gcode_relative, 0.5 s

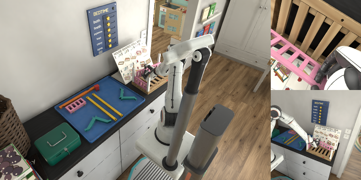R 596 -404 128, 98 -19 -5, -5 2 -100, 0, tips 25 53 155, 26 81 156, 9 64 89, -15 61 80, -31 59 73. Base. Camera -237 675 1086, 49 -57 -67, -75 -66 2

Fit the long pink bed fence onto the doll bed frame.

G91 G1 X12.4 Y-1.6 Z-8.9 A-3.8 B-2.2 C2.4 S0.0
